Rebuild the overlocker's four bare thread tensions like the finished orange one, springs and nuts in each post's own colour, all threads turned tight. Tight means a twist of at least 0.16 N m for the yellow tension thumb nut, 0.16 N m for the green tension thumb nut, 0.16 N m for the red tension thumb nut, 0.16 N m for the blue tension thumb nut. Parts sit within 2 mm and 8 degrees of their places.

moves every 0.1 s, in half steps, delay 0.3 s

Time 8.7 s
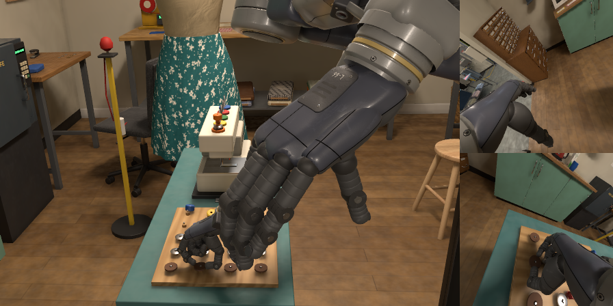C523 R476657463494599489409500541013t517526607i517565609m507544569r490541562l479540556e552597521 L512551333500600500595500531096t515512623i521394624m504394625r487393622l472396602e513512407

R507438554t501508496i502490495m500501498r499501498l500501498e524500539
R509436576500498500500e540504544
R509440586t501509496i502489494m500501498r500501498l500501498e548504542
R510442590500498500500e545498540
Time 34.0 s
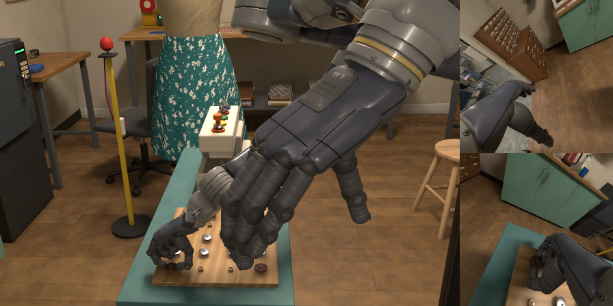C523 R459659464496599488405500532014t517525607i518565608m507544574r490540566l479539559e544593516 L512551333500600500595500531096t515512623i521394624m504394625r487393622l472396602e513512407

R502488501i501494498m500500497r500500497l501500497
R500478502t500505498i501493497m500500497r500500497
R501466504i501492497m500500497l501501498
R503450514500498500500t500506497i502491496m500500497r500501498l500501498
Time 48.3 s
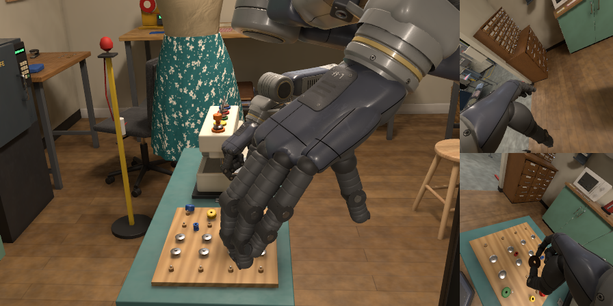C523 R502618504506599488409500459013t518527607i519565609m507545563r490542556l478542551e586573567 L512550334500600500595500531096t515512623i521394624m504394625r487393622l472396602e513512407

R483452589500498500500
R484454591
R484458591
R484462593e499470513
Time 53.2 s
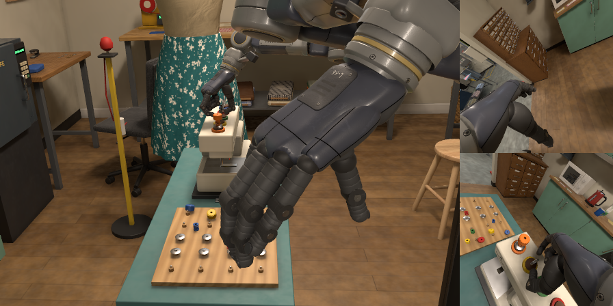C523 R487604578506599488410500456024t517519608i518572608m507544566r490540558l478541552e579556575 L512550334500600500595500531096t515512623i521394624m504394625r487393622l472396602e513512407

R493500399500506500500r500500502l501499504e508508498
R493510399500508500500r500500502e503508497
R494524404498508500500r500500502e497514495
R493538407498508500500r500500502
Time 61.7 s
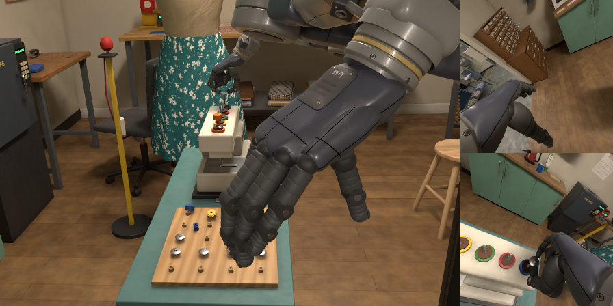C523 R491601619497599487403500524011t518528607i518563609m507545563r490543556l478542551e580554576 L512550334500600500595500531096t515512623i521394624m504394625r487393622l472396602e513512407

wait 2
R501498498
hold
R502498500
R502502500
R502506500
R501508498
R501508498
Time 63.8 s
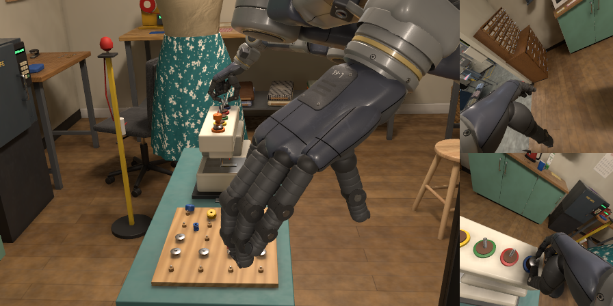C523 R491609619497599487403500524011t518528607i518563608m507545563r490543556l478542551e579558575 L512550334500600500595500531096t515512623i521394624m504394625r487393622l472396602e513512407

hold
hold
R503498497
hold
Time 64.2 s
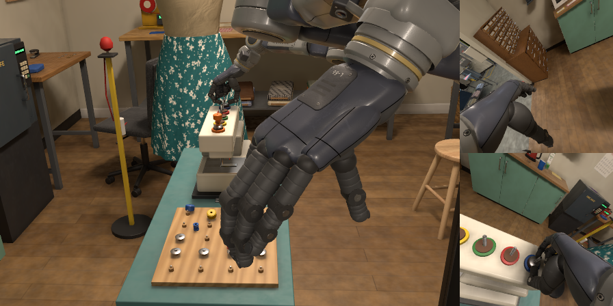C523 R491611619497599487403500524011t518528607i518563608m507545563r490543556l478542551e579559574 L512550334500600500595500531096t515512623i521394624m504394625r487393622l472396602e513512407

Rt501505497i501494497
R502496500t500501500i500499500
R502492500t500498500i500501500
R501488498t500497500i500503500
R501482498t499495500i499505500m500500501r500500501
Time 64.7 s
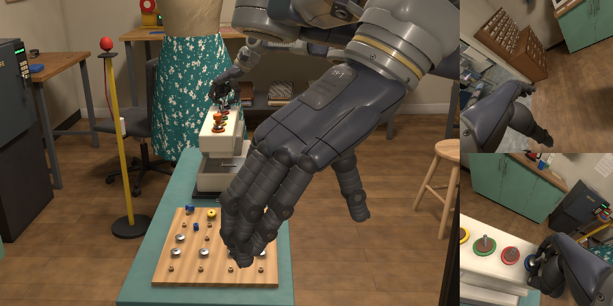C523 R491611619497599487403500524011t518528607i519563609m507545563r490543556l478542551e579559574 L512550334500600500595500531096t515512623i521394624m504394625r487393622l472396602e513512407

R501470498t499491500i499510499m500499505r500497503l500500503
R503452495t499494500i498508499m500498507r500498506l501498505e506476509
R503438487t500497499m500499507r500499504l501497504e513470511
R503438464500498500500m499500506r500500506l500498504e523478509
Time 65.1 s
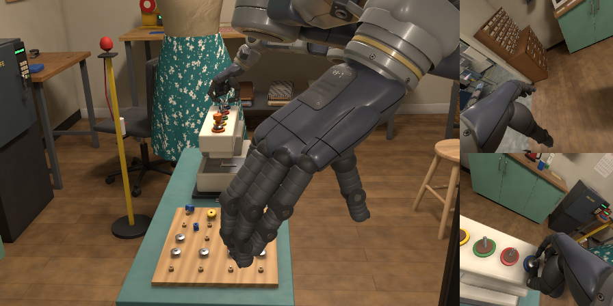C523 R491608619497599487403500524017t517524607i518567609m507545564r490542556l478542551e580557575 L512550334500600500595500531096t515512623i521394624m504394625r487393622l472396602e513512407

R506460426500496500500t500501499l500499504e539498500
R507480399500494500500r500501503l500500503e546510495
R507490389500494500500m500500501r500500502e541516492
R507494389498494500500e533514492
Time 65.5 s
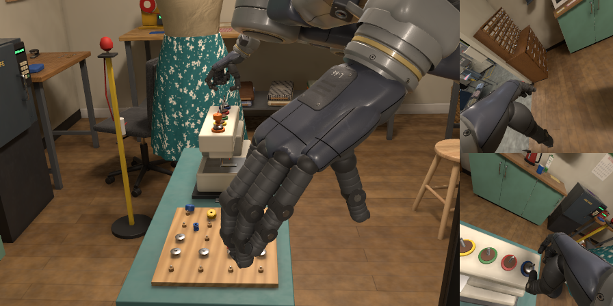C523 R491596614497599488403500523024t517519607i516574608m506544572r490540563l478539557e586553576 L512550334500600500595500531096t515512623i521394624m504394625r487393622l472396602e513512407

R505498389498492500500e525510494
R506498391500490498500
R507500389500490498500
R507502389498492500500
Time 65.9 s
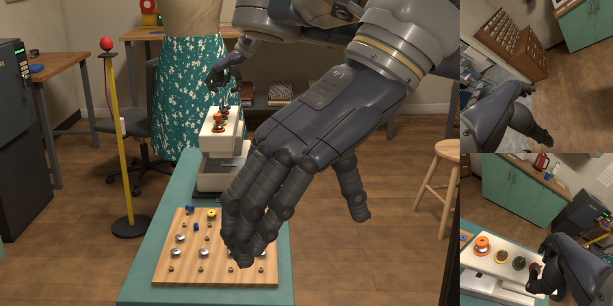C523 R492595590497599488402500519024t517520606i516574608m506544574r490540566l478539559e594556575 L512550334500600500595500531096t515512623i521394624m504394625r487393622l472396602e513512407

R506508391498490500500e501510496
R506514393500490500500
R506520393500490500500
R506526393500490500500
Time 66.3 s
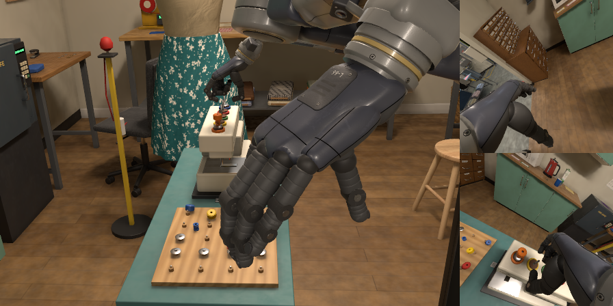C523 R493596564498599487401500511024t517520606i516574608m506544574r490540566l478539559e596559573 L512550334500600500595500531096t515512623i521394624m504394625r487393622l472396602e513512407

R505536398500490500500e479526491
R506544402498490500500
R505550404498490500500
R506558410500490500500
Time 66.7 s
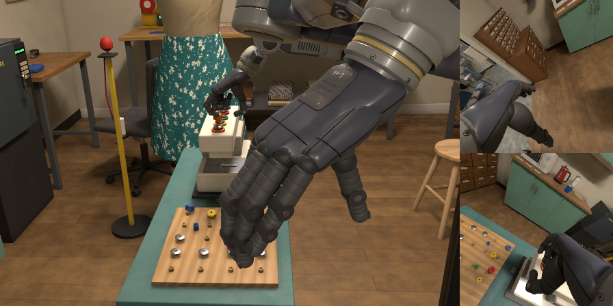C523 R493601543499599488400500505024t517520606i516574608m506544574r490540566l478539559e593564571 L512550334500600500595500531096t515512623i521394624m504394625r487393622l472396602e513512407

R506566416500490500500
R505574422500490500500
R504578427500490500500e483542467
R505580429500492500500e485540467
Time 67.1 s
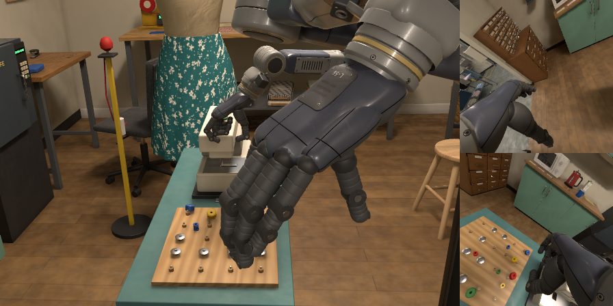C523 R494613523500599487400500497024t517520606i516574608m506544574r490540566l478539559e589574566 L512550334500600500595500531096t515512623i521394624m504394625r487393622l472396602e513512407

R505582431500492500500
R506584433500494502500
R504586435500494502500
R504580443
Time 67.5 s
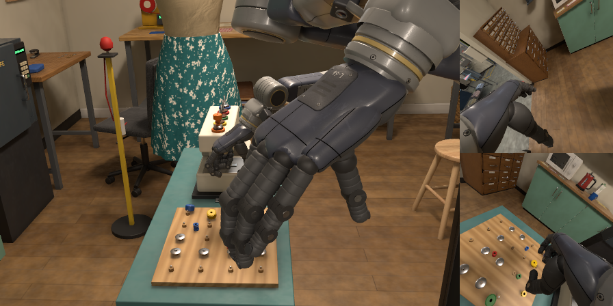C523 R495630507502599487400501490024t517520606i516574608m506544574r490540566l478539559e586584558 L512550334500600500595500531096t515512623i521394624m504394625r487393622l472396602e513512407

R505570462500496500500
R503556481
R502540493
R502524500
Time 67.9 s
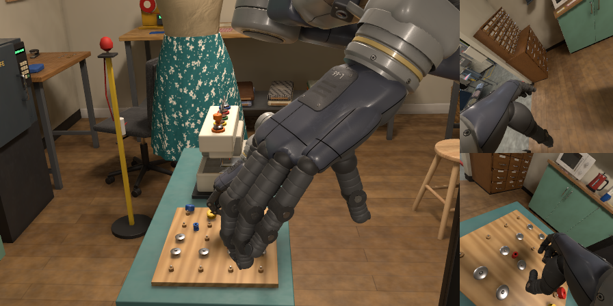C523 R495649494502599487401500486024t517520606i516574608m506544574r490540566l478539559e585591549 L512551333500600500595500531096t515512623i521394624m504394625r487393622l472396602e513512407

hold
hold
hold
R502500500
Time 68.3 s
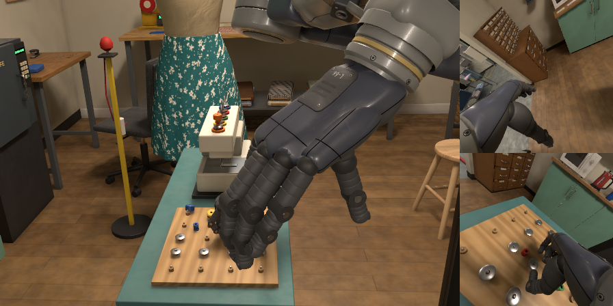C523 R495657492502599487401500485024t517520606i516574608m506544574r490540566l478539559e585593547 L512551333500600500595500531096t515512623i521394624m504394625r487393622l472396602e513512407

Rt500504500i500497500
R500508502t500505500i500495500
R501518504
R502514501t500503500i500495500
Ri500495500
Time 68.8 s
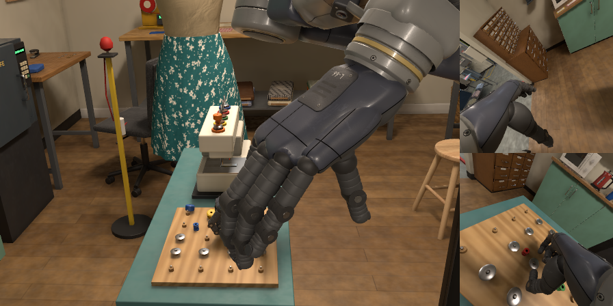C523 R495657493502599487401500485019t517523606i517571608m506544574r490540566l478539559e584593546 L512551333500600500595500531096t515512623i521394624m504394625r487393622l472396602e513512407

Ri501495500
Rt501502500i501495500
Rt501503500i501495500
Rt500504500i500495500
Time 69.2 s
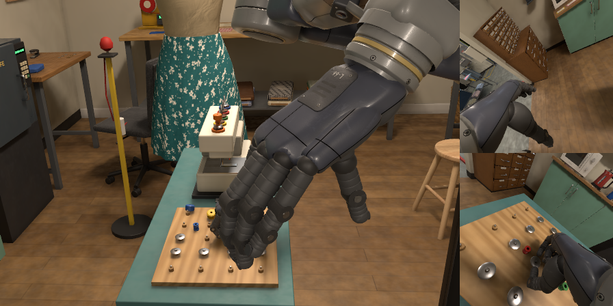C523 R495659493502599487401500485013t517526606i518565608m506544574r490540566l478539559e585593546 L512551333500600500595500531096t515512623i521394624m504394625r487393622l472396602e513512407

Rt500502499i500497499
Rt500506497i501494496m500500497r500500497l501500498
R500498502t501509496i502491495
R500492502m500500497r500500497l501501497
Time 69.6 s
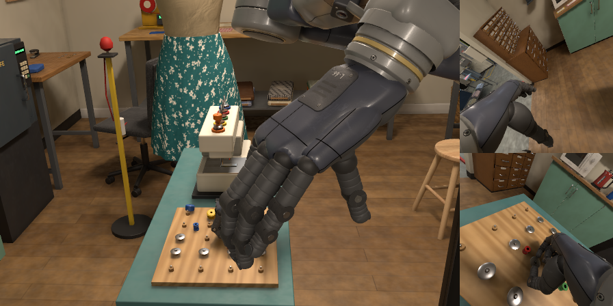C523 R495659493502599487401500485011t517527607i518563609m506544574r490540566l478539559e585593546 L512550333500600500595500531096t515512623i521394624m504394625r487393622l472396602e513512407

R502480500t501510495i502489495m500500497r500500497
R502468500m500500497r500500497l500500498
R501452512m500500497r500500497l500500498
R501440527
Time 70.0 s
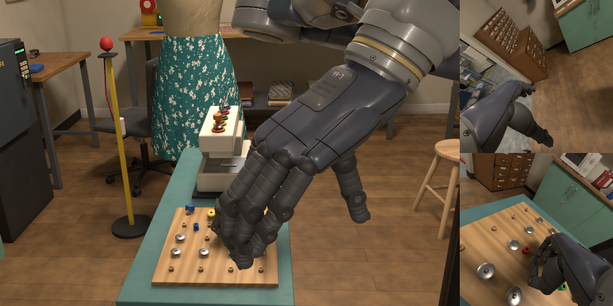C523 R495656493502599487401500485010t517528607i518563608m506544569r490540562l479540556e584593547 L512551333500600500595500531096t515512623i521394624m504394625r487393622l472396602e513512407

R500432548m500500497r500501497l500501498
R498428565500498500500
R498428575m500500497l500501498
R499430577m500501498r499501498l500501498
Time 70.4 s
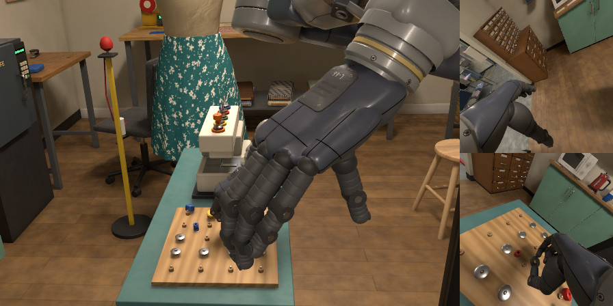C523 R495643500502599488401500485010t517528607i518563608m506544566r491541558l479540553e585588553 L512551333500600500595500531096t515512623i521394624m504394625r487393622l472396602e513512407

R497430577500498500500
R495432578
R497434579498498500500m500501499r500502499
R497434579498496500500
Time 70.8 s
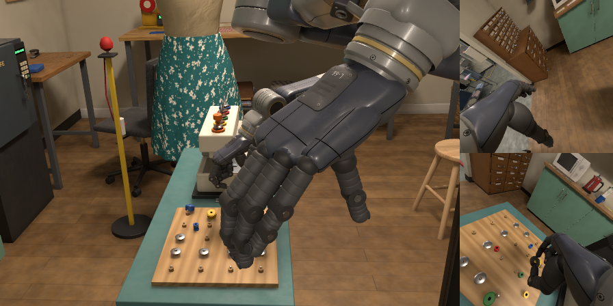C523 R494630515502599488401500484010t517529607i518563609m506545564r490541556l478542551e587574566 L512550334500600500595500531096t515512623i521394624m504394625r487393622l472396602e513512407

R498434581
R498436581e510440524
R498438583500498498500
R496440583
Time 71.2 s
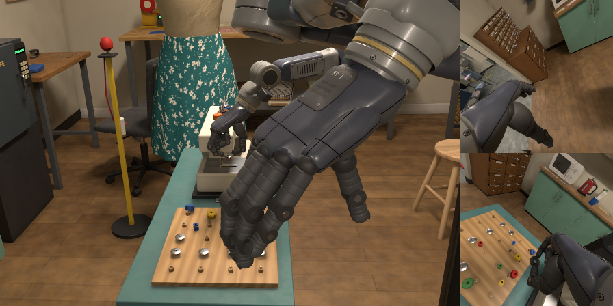C523 R493615533502599487402500482011t517529607i518563609m506546563r490543556l478542551e591561573 L512550334500600500595500531096t515512623i521394624m504394625r487393622l472396602e513512407

R496442583500498500500
R497446587500498500500
R496450592500498500500e496476507
R496454592500496500500e487476507
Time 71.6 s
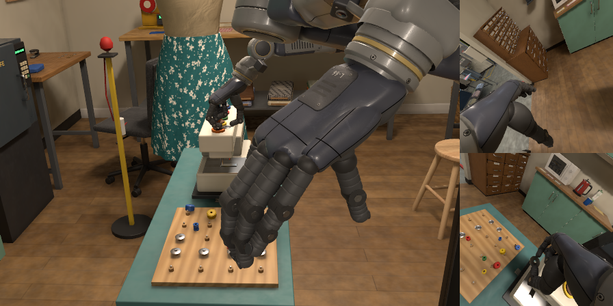C523 R492602552503599487402500481011t517529607i518563609m506546563r490543556l478542551e593551576 L512550334500600500595500531096t515512623i521394624m504394625r487393622l472396602e513512407

R495464594e481480507
R496474598
R496488600500498500500
R496500600
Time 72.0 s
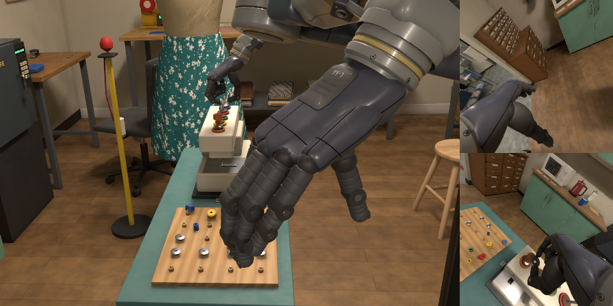C523 R491592572503599487402500479011t517529607i518563609m506546563r490543556l478542551e591547578 L512550334500600500595500531096t515512623i521394624m504394625r487393622l472396602e513512407

R496512600e455496501
R495520596e447490501
R497528571
R500536541502498500500
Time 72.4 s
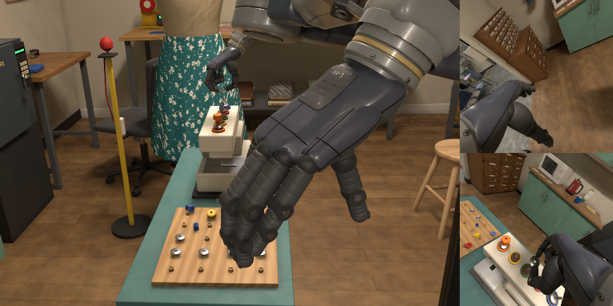C523 R490592595503599486403500478011t517529607i518563609m506546563r490543556l478542551e583546578 L512550334500600500595500531096t515512623i521394624m504394625r487393622l472396602e513512407

R502532516
R503522503
R504510499
R503502497
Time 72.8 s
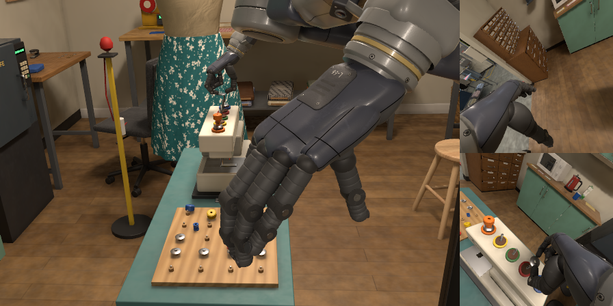C523 R489599606503599487403500477011t517529607i518563609m506546563r490543556l478542551e575548578 L512550334500600500595500531096t515512623i521394624m504394625r487393622l472396602e513512407

hold
hold
R502498500
hold
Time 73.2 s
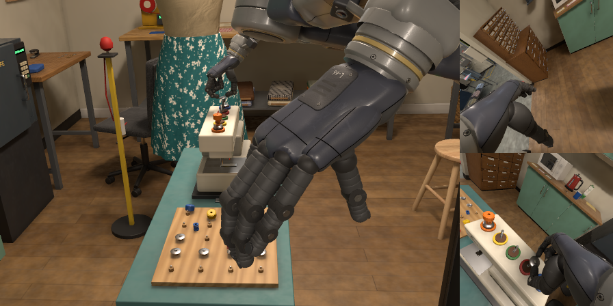C523 R489601606503599487403500477011t517529607i518563609m506546563r490543556l478542551e575548577 L512550334500600500595500531096t515512623i521394624m504394625r487393622l472396602e513512407

R504500499
R504504499
R503508497
R501508498
R501508498
R501508498
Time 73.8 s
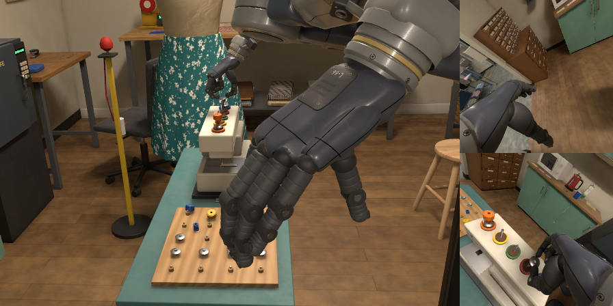C523 R489602606503599487403500477011t517529607i518563609m506546563r490543556l478542551e575549577 L512550334500600500595500531096t515512623i521394624m504394625r487393622l472396602e513512407

R502510500
R504510499
R504510499
R501510498
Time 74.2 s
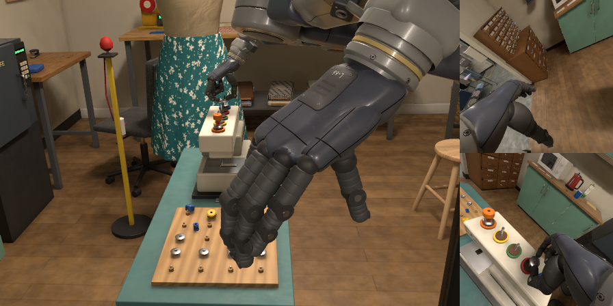C523 R489605606504599487403500477011t517529607i518563609m506546563r490543556l478542551e575550577 L512550334500600500595500531096t515512623i521394624m504394625r487393622l472396602e513512407

R501508498
R501508498
R501508498
R501510498
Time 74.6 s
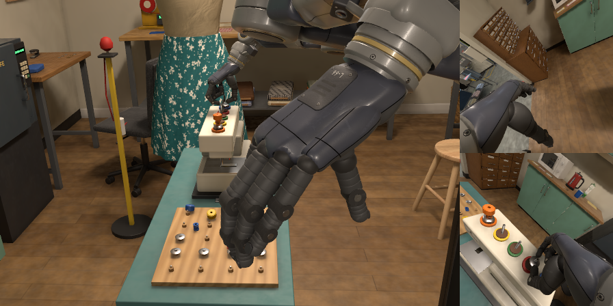C523 R489607606504599487403500477011t517529607i518563609m506546563r490543556l478542551e574552576 L512550334500600500595500531096t515512623i521394624m504394625r487393622l472396602e513512407

R501510498
R501508498
R501504498
hold
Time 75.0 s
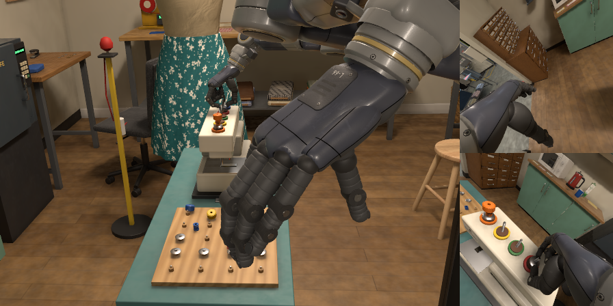C523 R489610606504599487403500477011t517529607i518563609m506546563r490543556l478542551e574553576 L512550334500600500595500531096t515512623i521394624m504394625r487393622l472396602e513512407

R504498499
hold
Rt500508496i501490495
R501496498t500503498i500496498
Rt500499500i500501500
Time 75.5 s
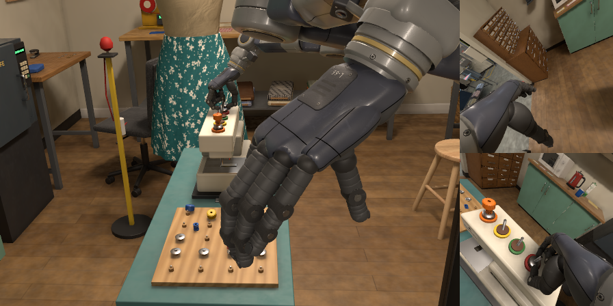C523 R489611606503599487403500477011t517529607i518563609m506546563r490543556l478542551e574553576 L512550334500600500595500531096t515512623i521394624m504394625r487393622l472396602e513512407

R502492500t500498500i500502500
R502488500t500496501i500503500
R501476498t499492500i499509500m500499503r500498502l500499501
R503464495t499493500i499509499m500498507r500499504l501497503e508480506
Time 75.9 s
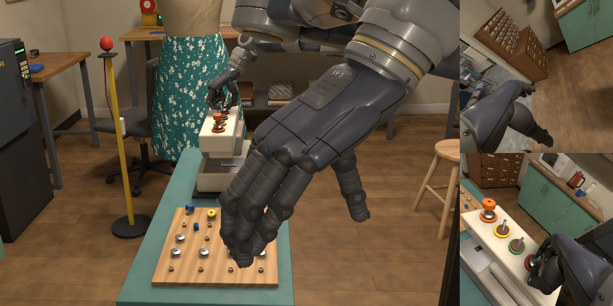C523 R489610606504599487403500477012t517528607i518564608m506546563r490543556l478542551e574553576 L512550334500600500595500531096t515512623i521394624m504394625r487393622l472396602e513512407

R502446493m500498507r500497504l501498505e510472508
R501432487t500499499m500499507r500499506l500499503e512470507
R491444455m500500505l500500502e518480506
R481468418r500500504l500500502e525496502
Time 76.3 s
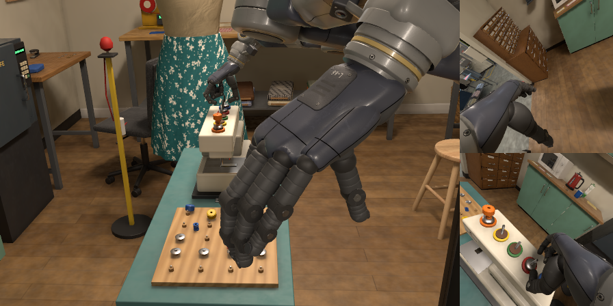C523 R489603606503599487403500477024t516520607i517574608m506543569r490541559l479539554e575549577 L512550334500600500595500531096t515512623i521394624m504394625r487393622l472396602e513512407

R478484398e523502500
R477492394r500500502l501500502e513500501
R475498395e502502500
R475502395500498502500r500500501l500500502e494502500
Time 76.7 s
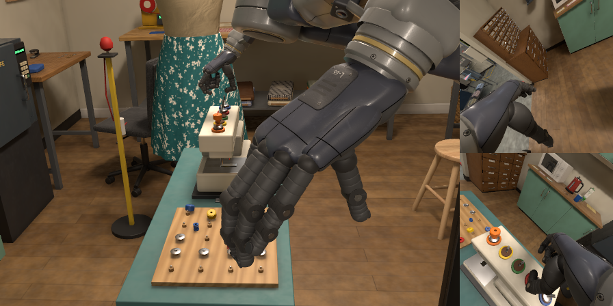C523 R486595591504599488403501477024t517520606i517574608m506543574r490540564l478539557e580547578 L512550334500600500595500531096t515512623i521394624m504394625r487393622l472396602e513512407

R477508394e487504499
R478516396498498500500l500500501e479508497
R476526399e470510495
R477534403500498500500e467512494
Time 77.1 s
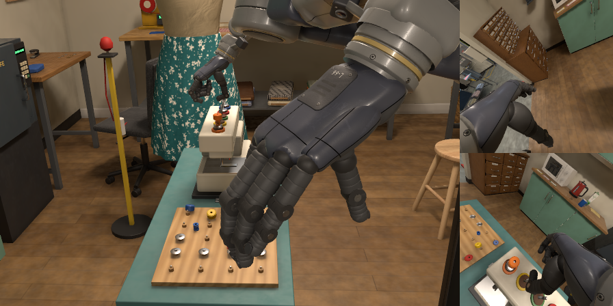C523 R479596565503599488403500476024t517520606i517574608m506543574r490540566l478539559e580547578 L512550334500600500595500531096t515512623i521394624m504394625r487393622l472396602e513512407

R478542406m500500501e463518491
R479548408e460518489
R482554412e457522486
R482560414500498500500e454528481
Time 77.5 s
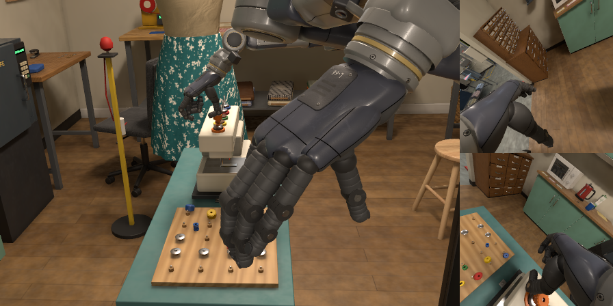C523 R474603547504599488403500475024t517520606i517574608m506543574r490540566l479539559e573550577 L512550334500600500595500531096t515512623i521394624m504394625r487393622l472396602e513512407

R481564418e453532477
R482568422500498502500e454536472
R485570423e455538468
R485570423e454540464
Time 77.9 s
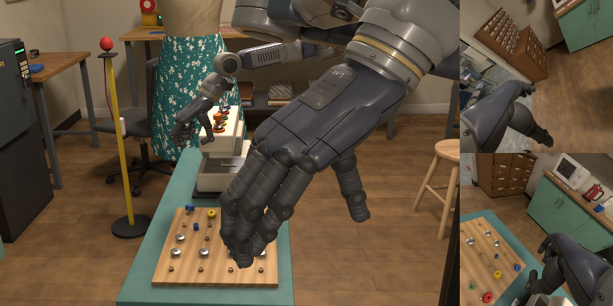C523 R469616528504599488403501474024t517520606i517574608m506543575r490540566l479539559e564555573 L512550334500600500595500531096t515512623i521394624m504394625r487393622l472396602e513512407

R483570426500498500500
R483572426
R484574428
R484576430500500502500
